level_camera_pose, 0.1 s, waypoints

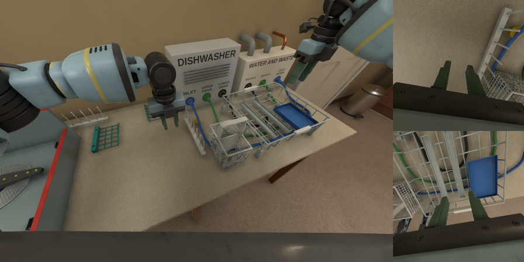R 368 241 453, 0 100 1, 92 0 39, 40. L -97 366 340, -1 100 0, 93 1 37, 31. Base. Camera 501, 0 76 65, 100 0 0
R592560363500600501592500539040 L476591335499600500593501537031 B500500500

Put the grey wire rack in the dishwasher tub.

L483589340499600500593501537031
